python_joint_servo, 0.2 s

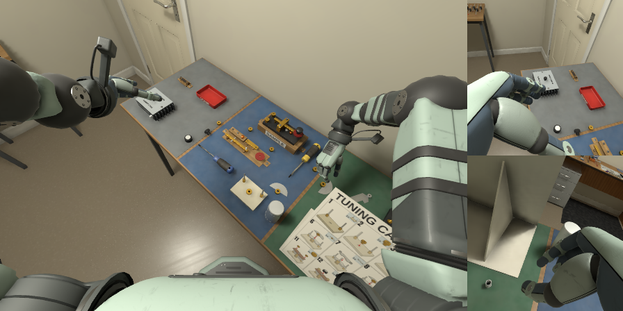R joints 108 16 -10 71 -37 -77 -101, 411 -308 153, -37 -28 -89, -55 83 -3, 13, tips 13 20 104, 13 55 105, 5 37 61, -9 34 55. L joints 156 51 51 136 63 13 62, 485 198 433, 51 -58 -63, -62 -76 19, 81, tips 13 10 103, 18 -89 104, 3 -89 105, -11 -90 102. Torso joints 831. Base. Head 0 58. Camera 124 0 748, 53 0 -85, 0 -100 0
right.servo_j([1.878, 0.279, -0.178, 1.234, -0.643, -1.343, -1.760])
right.gripper.move(0.013)
right.move_thumb(0.013, 0.020, 0.104)
right.move_index(0.013, 0.055, 0.105)
right.move_middle(0.005, 0.037, 0.061)
right.move_ring(-0.009, 0.034, 0.055)
left.servo_j([2.717, 0.889, 0.895, 2.374, 1.106, 0.227, 1.078])
left.gripper.move(0.081)
left.move_thumb(0.013, 0.010, 0.103)
left.move_index(0.018, -0.089, 0.104)
left.move_middle(0.003, -0.089, 0.105)
left.move_ring(-0.011, -0.090, 0.102)
torso.move(0.831)
base.move(0.000, 0.000, 0.000)
head.move(0.001, 1.013)

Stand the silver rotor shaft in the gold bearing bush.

right.servo_j([1.839, 0.346, -0.261, 1.183, -0.679, -1.373, -1.829])
right.gripper.move(0.009)
right.move_thumb(0.013, 0.022, 0.104)
right.move_index(0.013, 0.054, 0.104)
right.move_middle(0.005, 0.037, 0.062)
left.servo_j([2.719, 0.890, 0.895, 2.375, 1.107, 0.227, 1.079])
head.move(-0.002, 1.011)
